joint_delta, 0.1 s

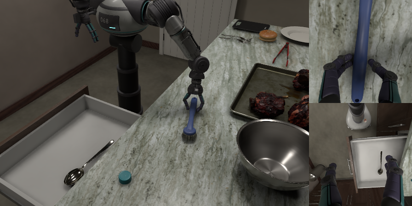R joints 148 0 52 97 -27 -65 -30, 275 11 232, 0 0 -100, 0 100 0, 83, tips 0 -50 96, 8 49 97, -8 49 97. L joints 118 28 -50 105 98 -41 -28, 228 466 23, 31 9 -95, 30 -95 0, 28, tips 0 19 96, 8 -20 97, -8 -20 97. Torso joints 419. Camera 990 727 632, -70 -40 -60, -50 87 0

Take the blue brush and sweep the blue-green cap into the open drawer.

L494505507493503503499491t500496500i500505500m500505500
